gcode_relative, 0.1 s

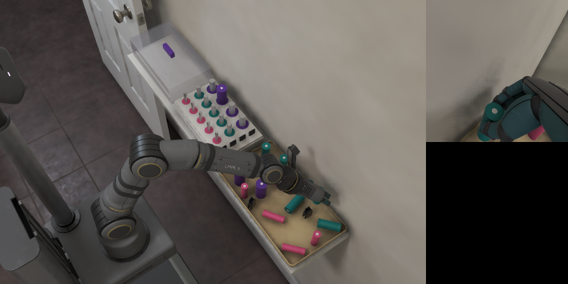R 574 -250 96, 48 13 -87, 26 -96 0, 21, tips 13 22 105, 18 54 106, 3 55 105. Base. Camera 12 -651 1347, 28 48 -83, 83 -56 -4

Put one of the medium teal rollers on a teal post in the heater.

G91 G1 X-3.9 Y22.6 Z6.2 A0.0 B0.1 C2.3 S5.8
